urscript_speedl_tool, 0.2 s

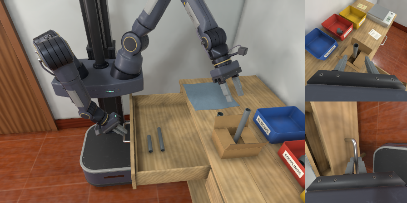R -150 749 685, 65 76 8, -75 65 -9, 12. L 307 433 578, 38 77 -52, -81 0 -59, 55. Camera 1427, 0 62 78, 100 0 0

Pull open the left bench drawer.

speedl(in_tool([0.001, 0.001, -0.001, 0.00, 0.00, 0.00]), a=5) # right
rq_move(255) # right
speedl(in_tool([0.002, 0.003, -0.001, 0.00, -0.02, 0.00]), a=5) # left
rq_move(129) # left
